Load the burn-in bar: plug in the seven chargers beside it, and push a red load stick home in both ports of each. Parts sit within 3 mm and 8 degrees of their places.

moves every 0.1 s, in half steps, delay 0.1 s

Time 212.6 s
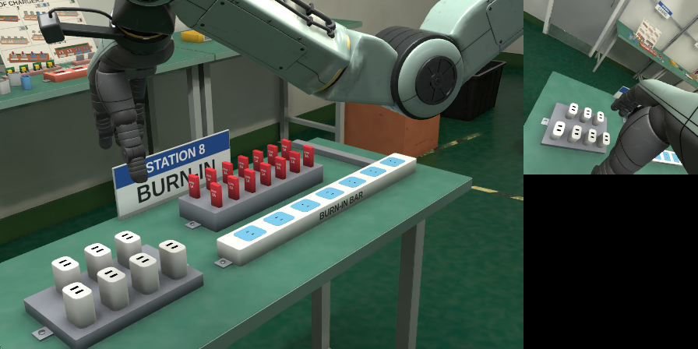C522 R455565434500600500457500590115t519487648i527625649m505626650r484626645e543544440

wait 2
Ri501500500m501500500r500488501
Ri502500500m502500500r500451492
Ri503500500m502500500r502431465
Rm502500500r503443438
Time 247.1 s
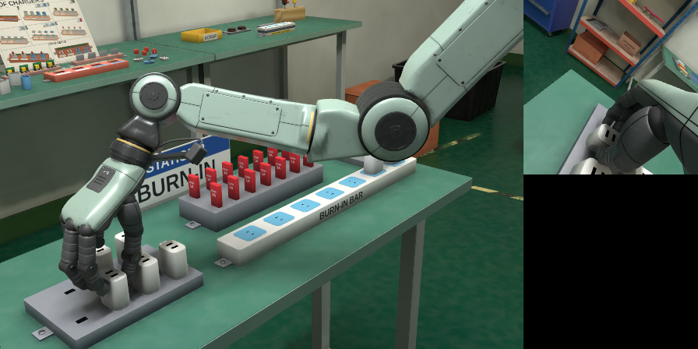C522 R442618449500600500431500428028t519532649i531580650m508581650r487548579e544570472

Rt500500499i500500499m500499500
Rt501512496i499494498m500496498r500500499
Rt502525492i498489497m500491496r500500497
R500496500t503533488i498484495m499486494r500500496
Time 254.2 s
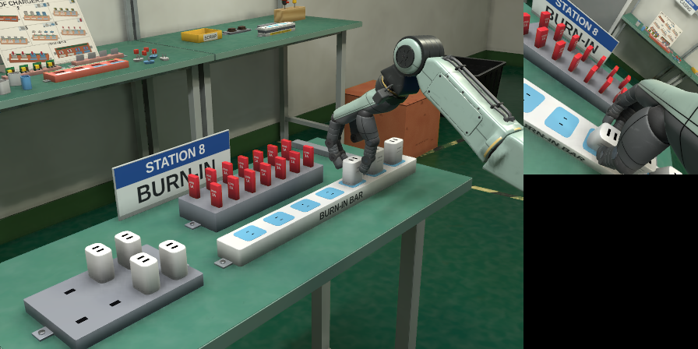C522 R543616551500600500429500571035t519530648i531583649m508584649r487551568e612594468

R498486501r500499507
R497466499t501499501r500499506
R493448494500498500500i499500500r500499505
R473454480500490500500r500499503
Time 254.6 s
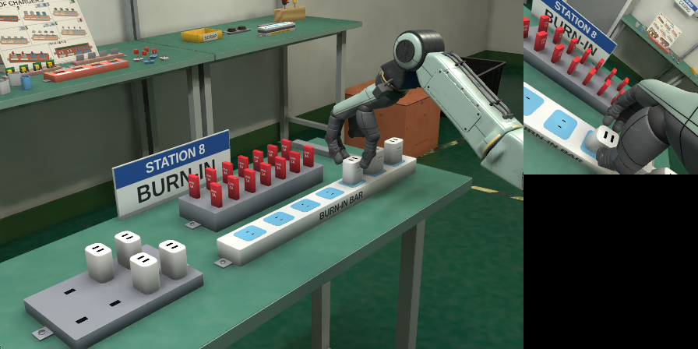C522 R542609550500600500429500570036t519528649i531583649m508584650r487549578e610594471

R450470464500482500500r500500502
R425486444499472498500
R409496432500462500500
R402502427498458501500
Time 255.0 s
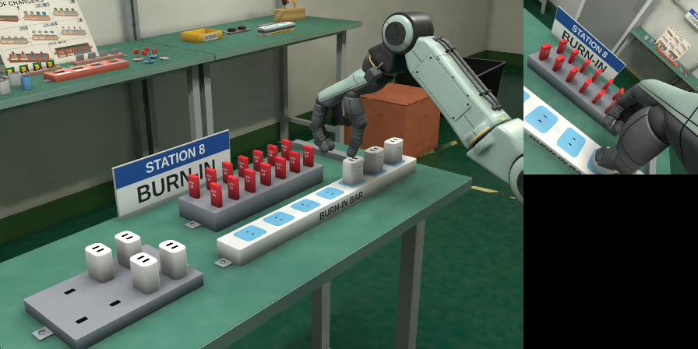C522 R527605539501600501416500554036t520528649i530583649m508584650r487549580e606594475

R401502425498458501500
R402502427498458501500
R400502428499456503500
R399502426499456503500
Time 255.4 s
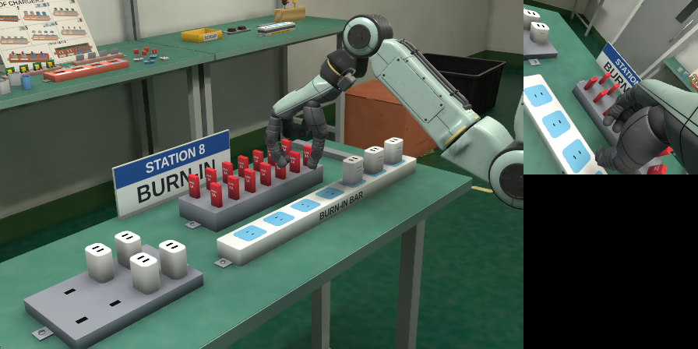C522 R508605525501600501404501529036t520528649i530583649m508584650r487549580e596593479

R399502426498458501500
R399504426498458501500
R401502425497458504500
R402502427497458504500
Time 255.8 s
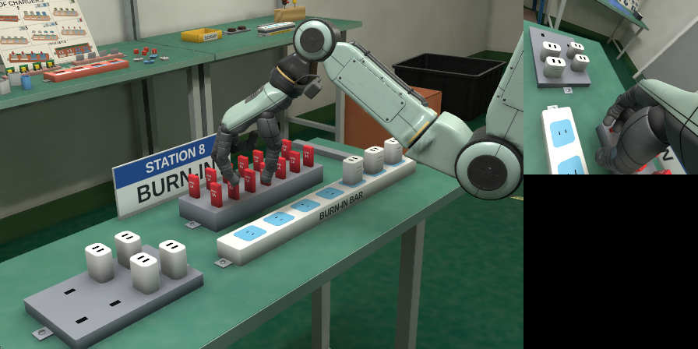C522 R483606506501600501400501492036t520528649i530583649m508584650r487549580e581589482

R400502428499458503500
R400502428499456503500
R400502428498458501500
R403502429498460501500
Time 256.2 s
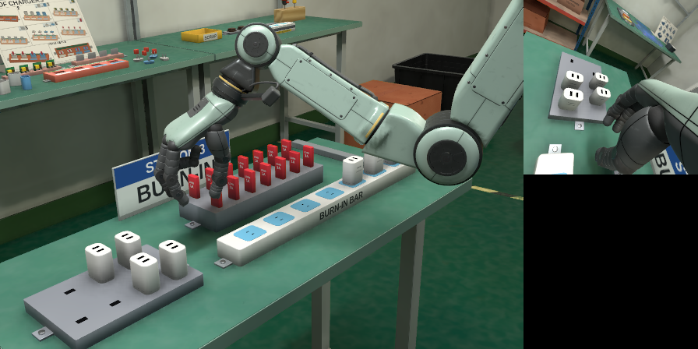C522 R461606490501600501408501461036t520528649i530583649m508584650r487549580e563581483

R406500431499460503500
R414502439497464504500
R423502443497468504500
R432508450499474503500
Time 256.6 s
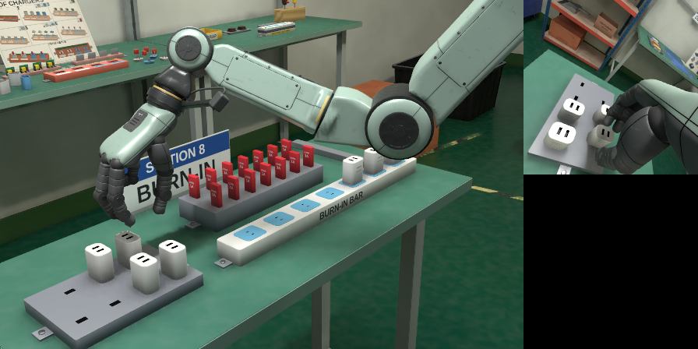C522 R444606477501600500421501439036t520528649i530583649m508584650r487549580e544568482

R441516459499480503500
R458528471499488503500
R474536483
R489538494
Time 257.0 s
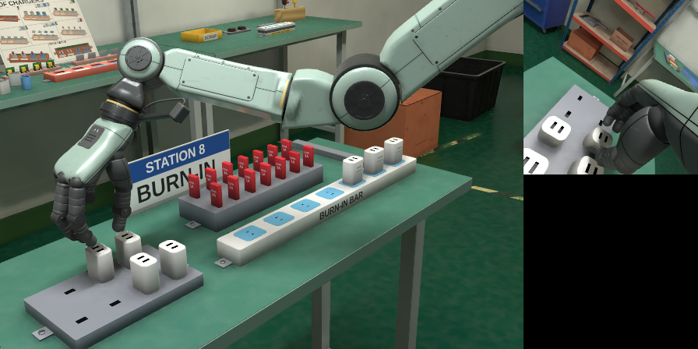C522 R433612468501600500430501429036t520528649i530583649m508584650r487549580e535559481

R498534501
R501522502
R500514500
hold
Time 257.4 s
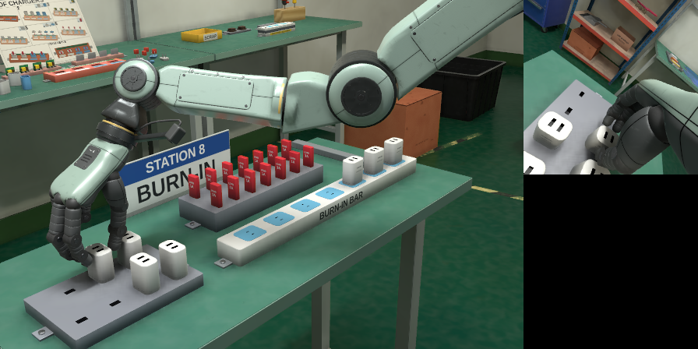C522 R432617468500600500429500429036t520528649i530583649m508584650r487549580e535559481

R501502502500498500500
hold
hold
R500500500
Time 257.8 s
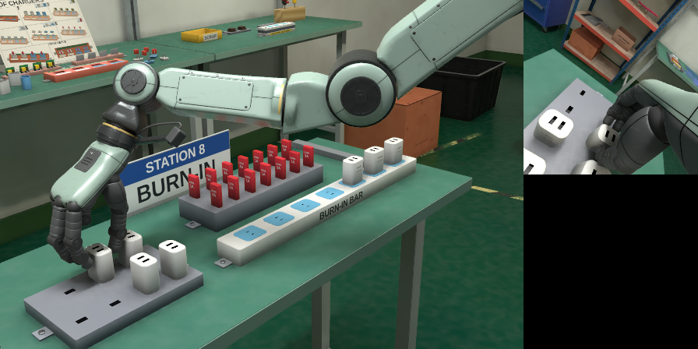C522 R432617468500600500430500429036t520528649i530583649m508584650r487549580e535559481

Rt500504500i500499501m501497500
Rt500506500i500497501m501495500
Rt500506500i500496500m500495500
Rt500505500i500494500m500495500
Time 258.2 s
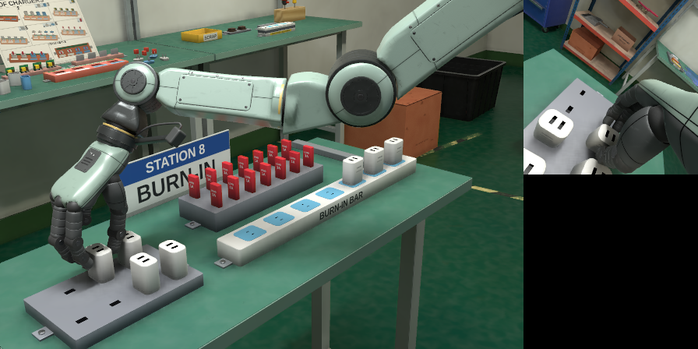C522 R432617468500600500430500429029t520532649i530582650m508580650r487549580e535559481

Rt500500499i500494500m499500500
Rt500506498i500498499m500498499
Rt501518495i499493498m500492497r500500497
Rt503530491i498488496m500487495r500500496
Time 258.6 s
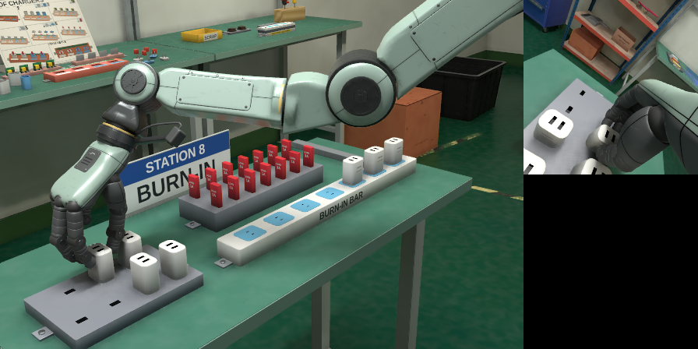C522 R432617468500600500430500429026t520533649i531579650m508579650r487549580e535559481

R500492500t503532489i498485495m499485494
R500476500i498484495m499484494r500500497
R500452500r500500497
R500422500r500500497
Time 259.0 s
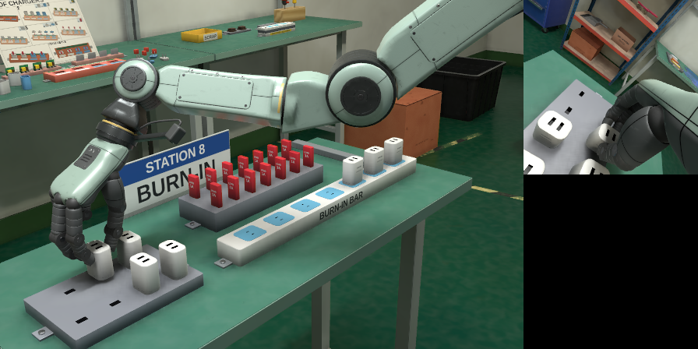C522 R432612468500600500430500429024t520536649i531579650m508579650r487549574e535559481

R506412504500504500500r500501497
R519426513500510500500r500501497
R537454527499518498500
R554480539499526498500r500501497
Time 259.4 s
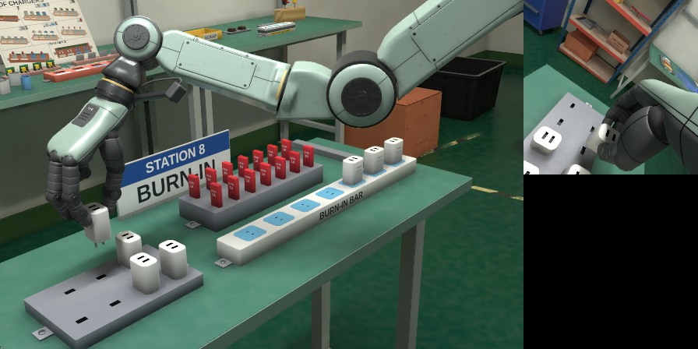C522 R436596471499600500425499434024t520536649i531579650m509579650r487550571e538562481

R566496546499530498500
R578504554499536498500
R586506561502542499500t504531489r500501499
R596510568501544497500
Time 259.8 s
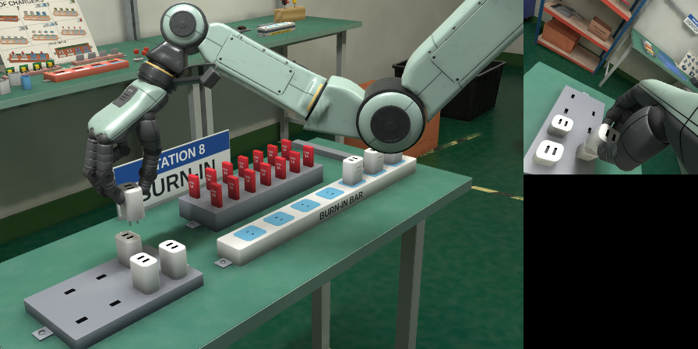C522 R453596483499600500410499457024t520536649i531579650m509579650r487551568e554576483

R602510572501546497500
R605510574501550497500
R606510576499550498500
R606510576501550497500
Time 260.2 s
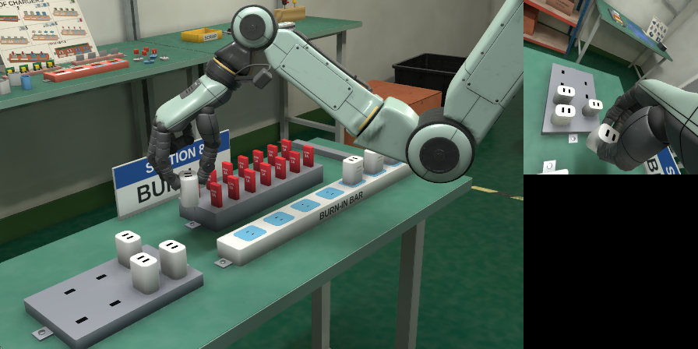C522 R472598497499600500401499488024t520536649i531579650m509578650r487551568e574587482

R605510574501550497500
R605510574501550497500
R606510576501550497500
R604510575501550497500
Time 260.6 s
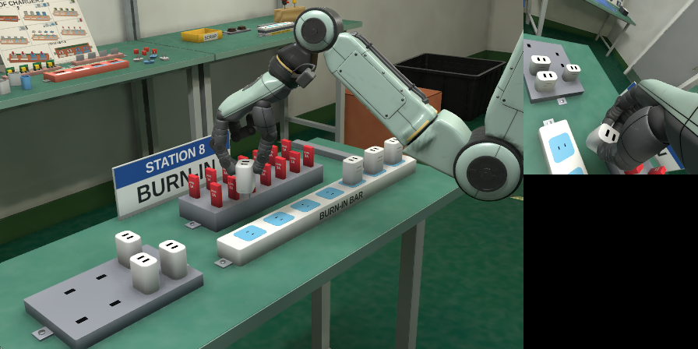C522 R496599513499600499403499525024t520536649i531579650m509578650r487551568e592592479

R600510572501548497500
R593510567501544497500
R583510559501538497500
R572512550501532497500
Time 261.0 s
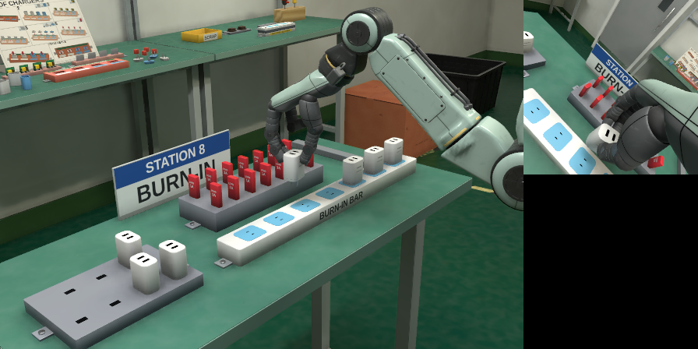C522 R519601529499600499419499559024t520536649i531579650m509578650r487551568e604594475

R560516543501526497500
R545522534501516497500
R531528523501508497500
R517526512
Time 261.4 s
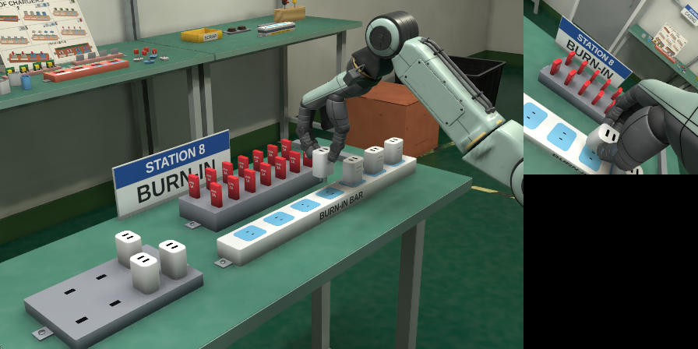C522 R528605536499600499428500569024t520536649i531579650m509578650r487551568e609594471

R506520504
R500512500502500499500
hold
R500500500
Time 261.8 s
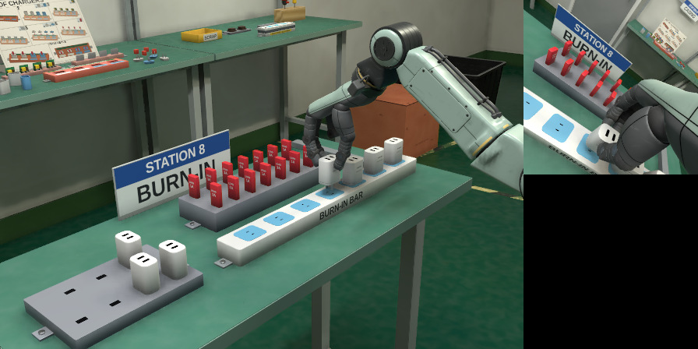C522 R530609537500600500428500569024t520536649i531579650m509578650r487551568e610594470

hold
hold
R502502499
R504504498500498500500
R504508498
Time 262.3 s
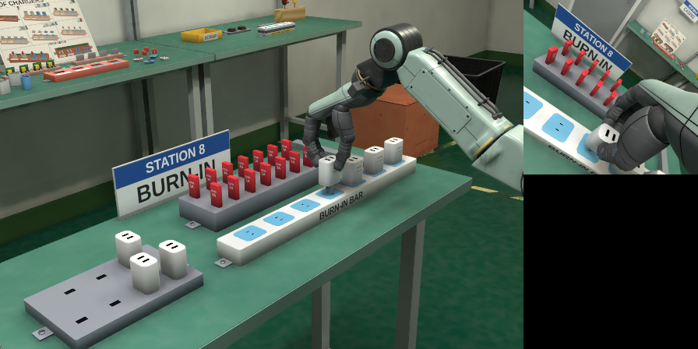C522 R530609537500600500428500569024t520536649i531579650m509578650r487551568e611594469

R502510499
R500512500
R500512500
R500510500
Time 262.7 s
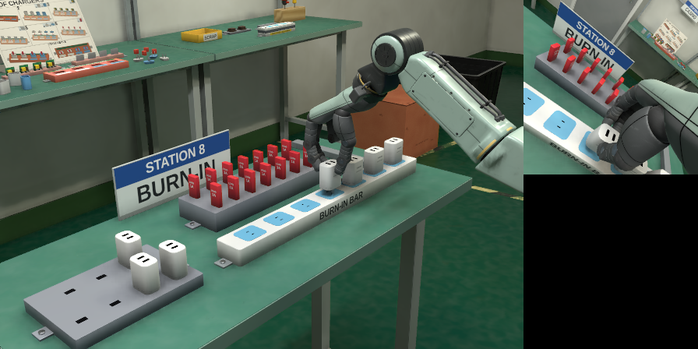C522 R530612537500600500427500569024t520536649i531579650m509578650r487551568e612594469

R500510500
R500514500
R500516500
R500514500
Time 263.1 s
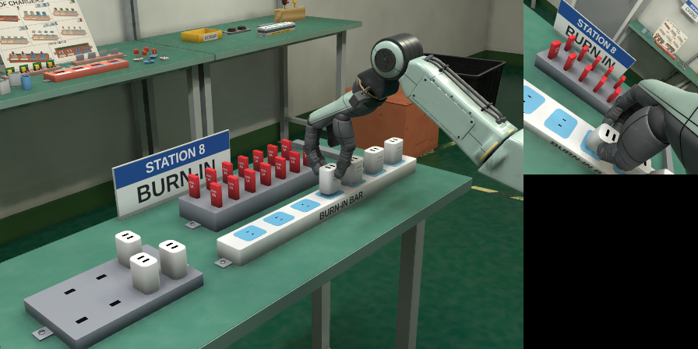C522 R530613537500600500427500569024t520536649i531579650m509578650r487551568e613594468

R502516499500500500500
R500520500
R500522500
R502520499
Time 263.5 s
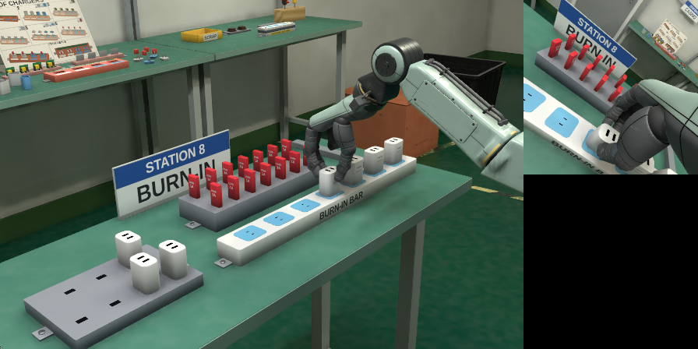C522 R530615537499600501427499569023t520535649i531578650m509578649r487551568e613594467

R500524500
R500526500
hold
hold
R500516500t502521494i499490498m499490497
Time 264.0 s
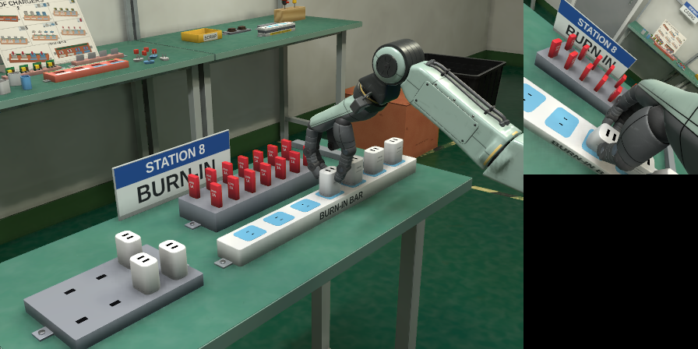C522 R530615537499600501427499569023t520535649i531578650m508578649r487551568e614594467

R500508500t500505499i500498500m500498500
R500506500t500499500i500500499m500500499
Ri500501500m500501500
Rt500500499m500501500
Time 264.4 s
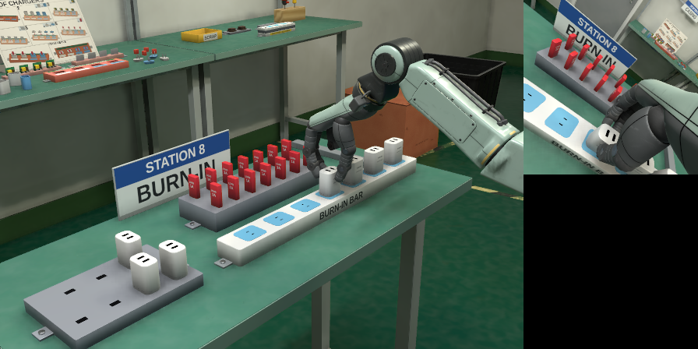C522 R530615537500600500427500569027t520533649i531580650m508579649r487551568e613594467

Ri500501500m500501500
Rt500497500i500503500m500503500
Rt500494501i500505500m500505500r500498504
Rr500497507
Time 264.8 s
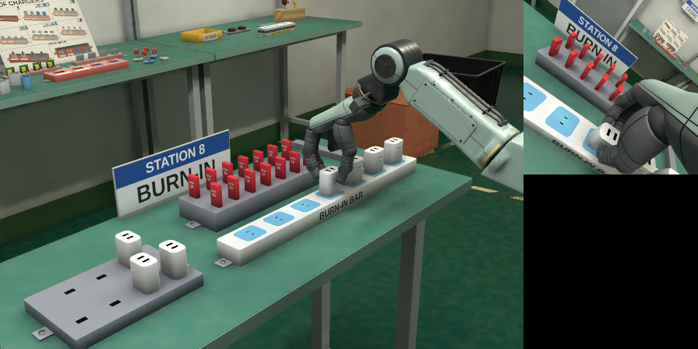C522 R530616537500600500427500569036t520529649i531584650m508584650r487550570e613594467

Rt500498500i500501500m500501500r500497508
R500494500r500499507
R500486500
R497466499r500501503
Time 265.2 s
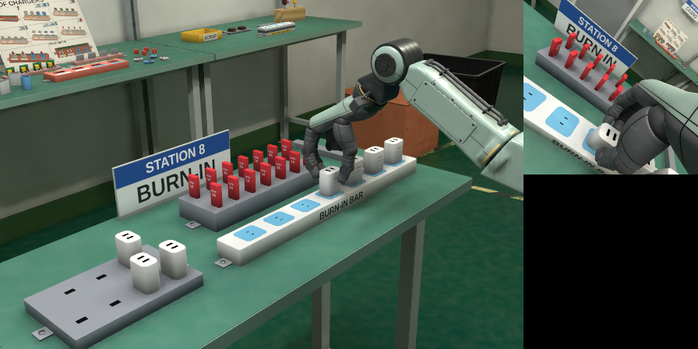C522 R530614537500600500427500569037t520528649i531584650m508584650r487548578e613594467

R493450494500496500500
R476454476500488500500r500500501
R455472455500478500500
R432488435500464500500
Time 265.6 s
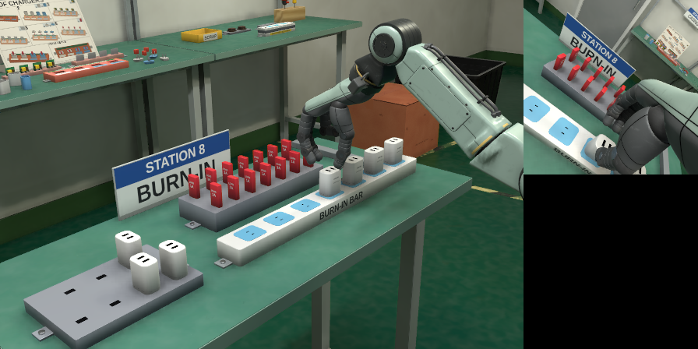C522 R523605530500600501419499559037t520528649i531584650m508584650r487548580e609594471

R418498419499452498500
R414502415500446500500
R411502414498446501500
R411502414498448501500
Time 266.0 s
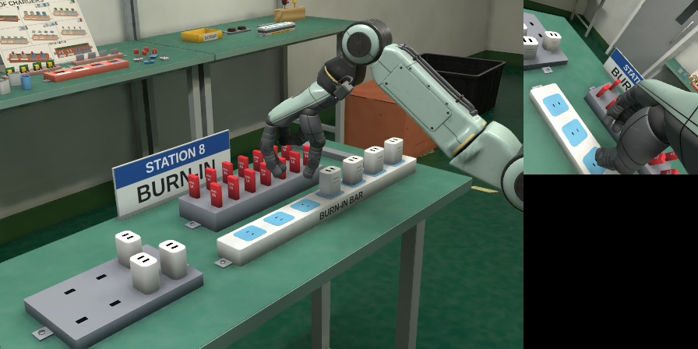C522 R504605511501600501403500523037t520528649i531584650m508584650r487548580e601594475

R411502414498448501500
R413502413496446502500
R411502414496446502500
R411502414499448503500
